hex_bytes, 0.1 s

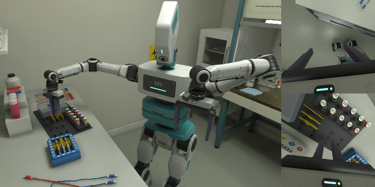R -540 666 1152, -1 100 -4, 91 0 -41, 28. L 227 501 729, 0 100 0, -83 0 56, 128. Base. Camera 781, 1 41 91, 100 -2 0

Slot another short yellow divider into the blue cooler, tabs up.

8567487FD8018078E2C8B800800800800800800000800800800
